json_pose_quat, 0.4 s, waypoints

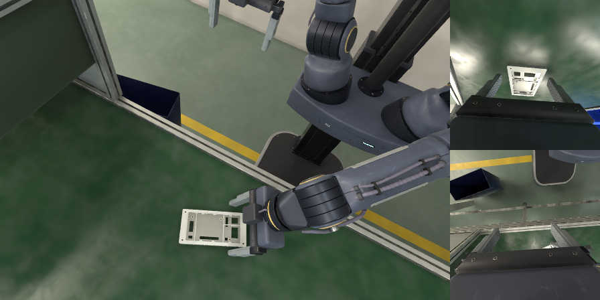R 356 -372 1168, 0 0 -100, 0 100 0, 110. L 639 -197 923, 22 -45 -87, 90 44 0, 98. Camera 810 -210 1503, -49 -15 -86, -47 88 12
{"right": {"position": [0.356, -0.372, 1.168], "rotation": [0.001, 0.000, -1.000, -0.001], "gripper": 0.110}, "left": {"position": [0.639, -0.197, 0.923], "rotation": [0.217, 0.511, 0.820, -0.137], "gripper": 0.098}}

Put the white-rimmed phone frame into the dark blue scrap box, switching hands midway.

{"left": {"position": [0.639, -0.197, 0.916], "rotation": [0.218, 0.511, 0.820, -0.137]}}
